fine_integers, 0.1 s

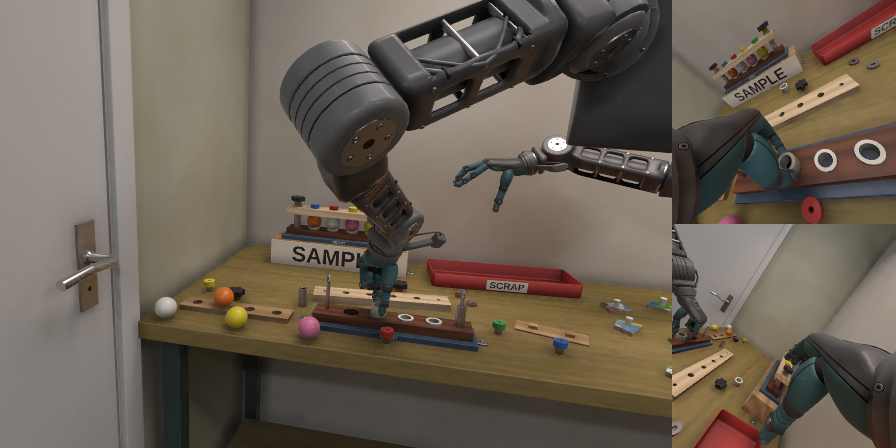R 355 -263 1097, 38 32 -87, 67 55 50, 96, tips 15 -12 123, 21 106 124, 4 106 125, -13 107 122. L 354 151 913, -1 0 -100, -77 64 1, 14, tips 16 -26 124, 15 -65 125, 7 -45 63, -10 -43 56. Base. Camera -126 874 1263, 63 -75 -22, -76 -65 6
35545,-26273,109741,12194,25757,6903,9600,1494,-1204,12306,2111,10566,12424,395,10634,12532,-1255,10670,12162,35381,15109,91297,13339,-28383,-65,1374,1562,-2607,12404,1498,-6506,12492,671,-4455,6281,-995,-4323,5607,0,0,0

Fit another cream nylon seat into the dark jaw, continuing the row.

35546,-26281,109747,12193,25756,6903,9600,1492,-1200,12307,2112,10562,12425,393,10631,12533,-1256,10666,12164,35384,15121,90964,13342,-28379,-59,0,1857,-5111,11596,1912,-4116,11596,672,-4460,6276,-994,-4331,5609,-9,-6,0
